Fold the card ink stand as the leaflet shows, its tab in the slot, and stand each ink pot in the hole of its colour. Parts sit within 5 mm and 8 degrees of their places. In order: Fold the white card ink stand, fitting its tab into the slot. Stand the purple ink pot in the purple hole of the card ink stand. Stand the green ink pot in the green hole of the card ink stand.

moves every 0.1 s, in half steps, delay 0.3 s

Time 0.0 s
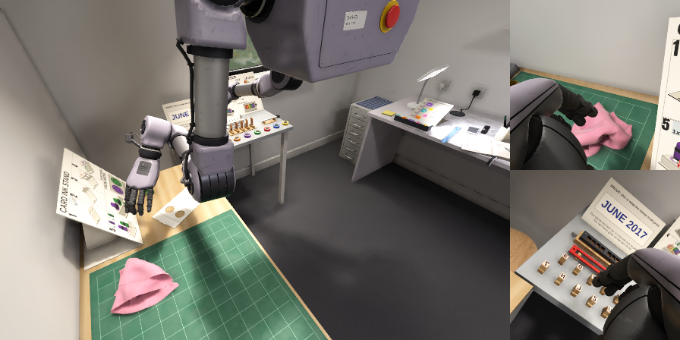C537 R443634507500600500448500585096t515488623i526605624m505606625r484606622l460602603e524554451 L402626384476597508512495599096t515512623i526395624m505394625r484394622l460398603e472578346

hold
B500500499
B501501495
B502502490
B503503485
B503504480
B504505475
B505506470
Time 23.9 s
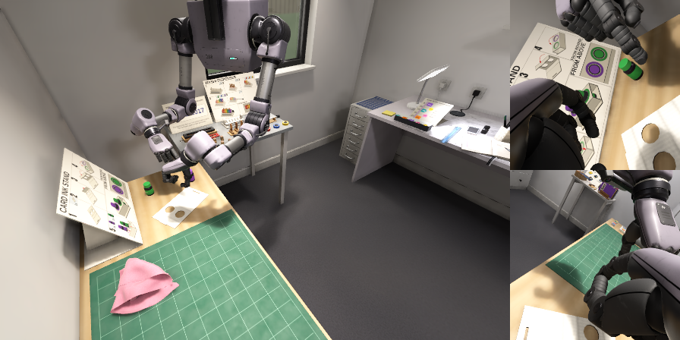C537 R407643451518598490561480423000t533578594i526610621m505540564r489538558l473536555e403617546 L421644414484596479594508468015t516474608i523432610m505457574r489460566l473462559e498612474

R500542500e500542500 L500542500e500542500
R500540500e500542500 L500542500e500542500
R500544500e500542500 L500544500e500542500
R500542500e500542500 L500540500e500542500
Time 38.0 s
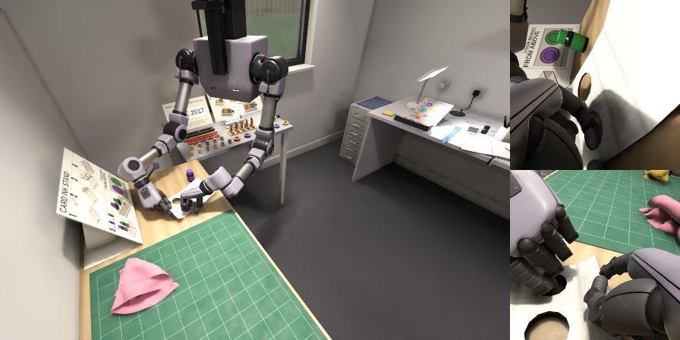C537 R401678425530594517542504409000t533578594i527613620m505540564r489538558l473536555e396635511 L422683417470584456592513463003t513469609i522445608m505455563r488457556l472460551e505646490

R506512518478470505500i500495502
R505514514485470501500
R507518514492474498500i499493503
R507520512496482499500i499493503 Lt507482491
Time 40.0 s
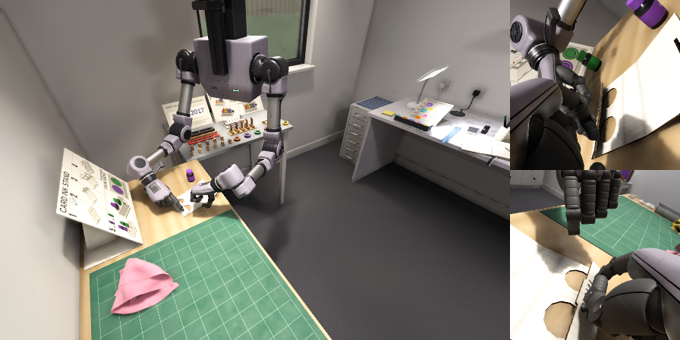C537 R403681429525597505564487424000t533578594i526610621m505540564r489538558l473536555e398639517 L437673420467593485589526463011t515472609i522436609m505457573r489459564l473462558e517645478

L525492498521504499500
L512496501513502499500
hold
Ri499493502 L501502502
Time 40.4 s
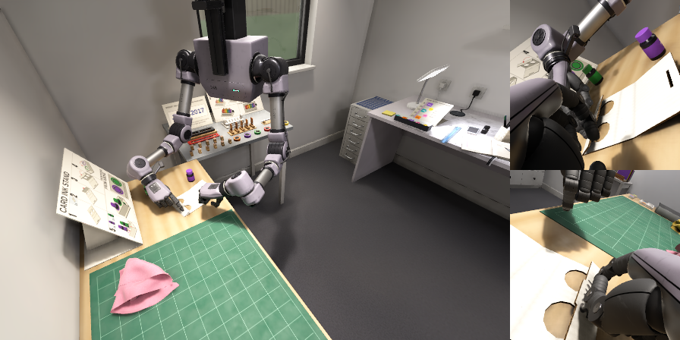C537 R403681429524597505564487425000t533578594i526609622m505540564r489538558l473536555e398639517 L446670419467594508588534466011t515472609i522436609m505456574r489460566l473462559e522642471

Ri499493502
hold
Ri499494502
hold
hold
L499500504
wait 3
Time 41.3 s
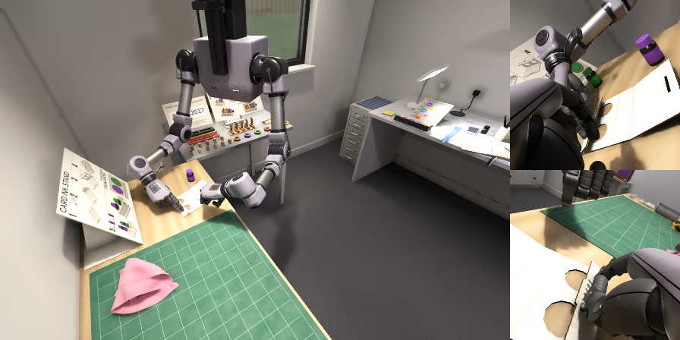C537 R403681429524597505564488424000t533578594i526610622m505540564r489538558l473536555e398639517 L446670420467594508588534466011t515472609i522436609m505456574r489460566l473462559e522642470

Lt504498501i500496502m500500501
Lt524486502i501483509m500501515r500501507l500500502
Ri499494502 Lt542468495i505450506m500471546r500492533l500500515
Lt544451481i507432489m500419544r497451553l496476541
Lt523444468m500398514r492407532l486432535
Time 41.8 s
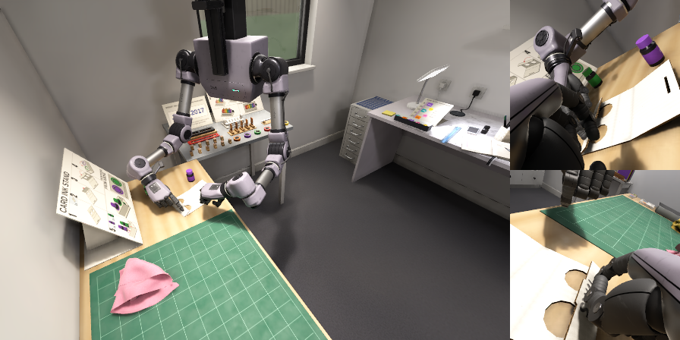C537 R403681429524597505564488424000t533578594i526610622m505540564r489538558l473536555e398639517 L446670420467594508588534466011t518471609i523433611m505456575r489460566l473462559e522642470

Lt496453469i503474485m500423486r492408501l484422513
Lt489473482i501491492l487440486
Lt491491496i500497497m500493494r498483487
Ri500495502 Lt496503506i499506505m500519511r500503502l499495495
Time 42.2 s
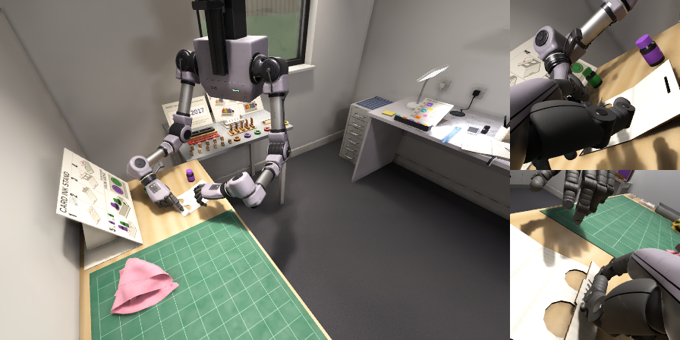C537 R403681429524597505564488424000t533578594i526610621m505540564r489538558l473536555e398639517 L446670420467594508588534466034t569416587i529365604m505369619r484393620l465420605e522642470

Lt493512513i498518515m500575514r505554518l505522513
Lt485517515i497523517m500603477r509596493l514566510
Lt479516512m500580443r507590453l516580475
Lt482512506r503548443l511557453
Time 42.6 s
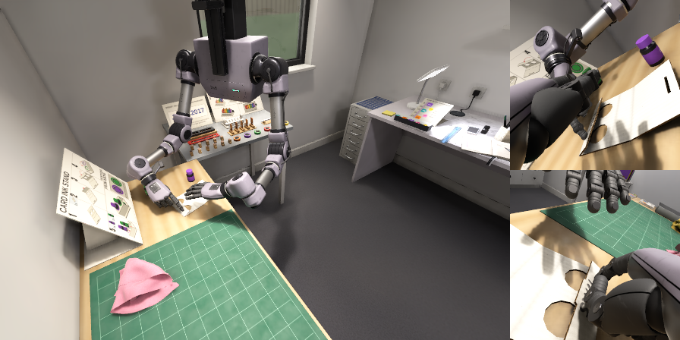C537 R403681429524597505564488425000t533578594i526610622m505540564r489538558l473536555e398639517 L446670420467594508588534466022t557401580i529364604m505365616r481364606l456381589e522642470

Ri500495501 Lt491505501i499507504l503520461
Lt497505502i499506503m500499493
Lt499503502m500500497r500499494l500500495
R501508502 L502506500502504500500t499502501r500499495l500499496
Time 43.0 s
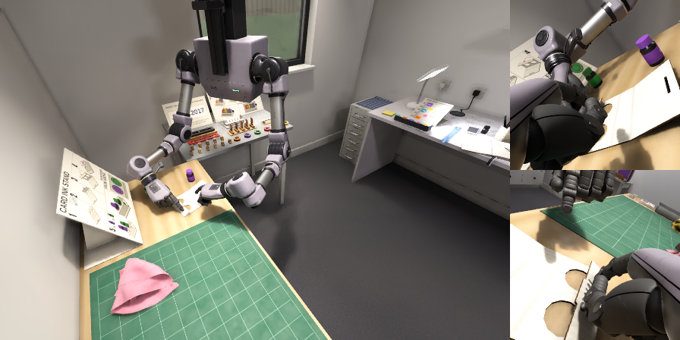C537 R403681429524597505564488425000t533578594i526610622m505540564r489538558l473536555e398639517 L446670420467594508588534466000t534419593i527385619m505460566r489464565l473465560e522642470

R501512502 L504512501502510499500
R500514502i499494502 L504520501505518495500
L504528501508526494500
L504532501508528494500
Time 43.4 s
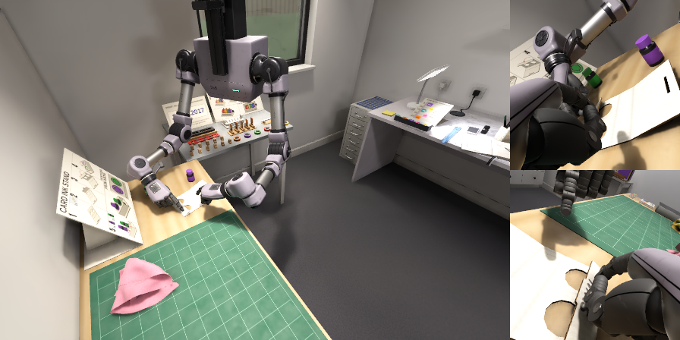C537 R403682429524597505564488425000t533578594i526610621m505540564r489538558l473536555e398639517 L446671420468594510587534464000t533422595i526389621m505460564r489463559l473464555e522642469

L503530503508526494500
L503532505507520496500
L503538505
L505540505500502498500
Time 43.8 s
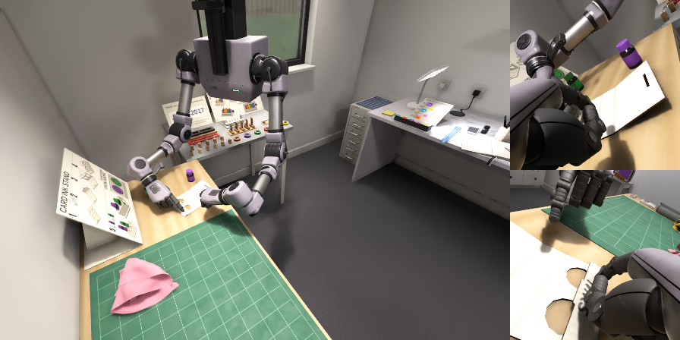C537 R403682429525597505565487425000t533578594i526610621m505540564r489538558l473536555e398639517 L447677421474595520581533451000t533422595i526389621m505460564r489463559l473464554e516639463

Ri499494503 L506534508
R501502504503504503500 L505526505
R503496507505512505500 L501520502
R504488507506518508500 L501518502i500502501
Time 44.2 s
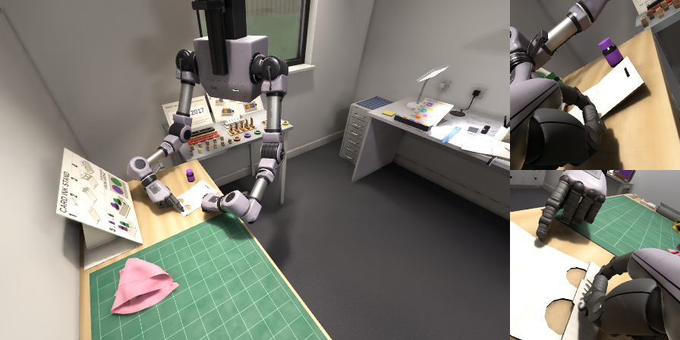C537 R403682429524597505565487425000t533578594i526610621m505540564r489538558l473536555e398639517 L448684422477594524578532447000t533422595i526389621m505460564r489463559l473464554e514639462

R503478505508522510500i500495501
R497476493510514509500 L499510504499500498500
R486480474511498505500i500496501 Li499506503
R479484460508488500500i500499500 Li499507503
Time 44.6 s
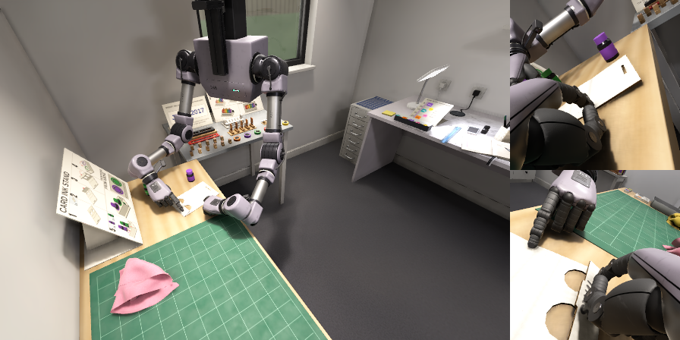C537 R404679429521598505556492418000t533578594i526607623m505540564r489538558l473536555e401641520 L449687422476594524578534447000t533422595i527385619m505460564r489463559l473464554e514639462

R476490455503490497500i500502499 Li499508503
R483498469501494496500i501505498 Li499509504
Ri501505498 Li499510504
Li499511504
